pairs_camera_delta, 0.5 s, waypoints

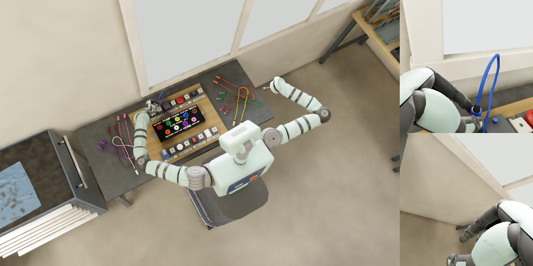R 480 -290 1878, 18 38 91, 20 -92 34, 11, tips 13 23 104, 13 55 105, 5 37 63. L -269 -184 1916, 63 -7 78, 45 85 -28, 1, tips 13 -29 104, 13 -48 105, 6 -37 53. Base. Camera 2694, 7 -33 -94

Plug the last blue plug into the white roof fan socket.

R: position x=+0 y=+0 z=+0 rotation rx=-0.1 ry=+0.0 rz=+0.0 grip=-1 thumb thumb_x=+0 thumb_y=+0 thumb_z=+0 index index_x=+0 index_y=+0 index_z=+0 middle middle_x=+0 middle_y=+0 middle_z=+0 | L: position x=-1 y=+3 z=+6 rotation rx=+0.5 ry=-0.1 rz=+0.2 grip=-1 thumb thumb_x=+2 thumb_y=-19 thumb_z=-8 index index_x=+4 index_y=+18 index_z=-8 middle middle_x=+0 middle_y=+0 middle_z=-1 | base forward=+0 left=+0 turn_left=+0.0
